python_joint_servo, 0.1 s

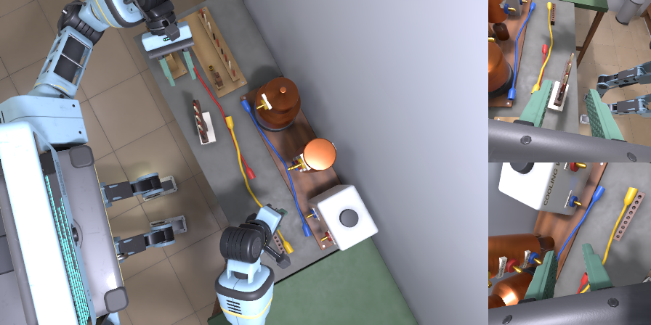R joints 100 29 -66 112 -121 101 116, 531 -104 1065, 49 4 -87, -59 -72 -36, 33. L joints 50 60 4 114 -62 99 -41, 387 308 1119, 4 -76 -65, -100 -6 2, 44. Torso joints 450. Camera 469 7 2004, 1 6 -100, 97 -26 0
right.servo_j([1.751, 0.511, -1.155, 1.951, -2.119, 1.763, 2.017])
right.gripper.move(0.033)
left.servo_j([0.876, 1.045, 0.064, 1.990, -1.075, 1.733, -0.713])
left.gripper.move(0.044)
torso.move(0.450)

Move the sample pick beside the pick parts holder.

right.servo_j([1.718, 0.479, -1.205, 1.865, -2.184, 1.789, 2.112])
left.servo_j([0.798, 1.087, 0.037, 1.967, -1.095, 1.694, -0.841])
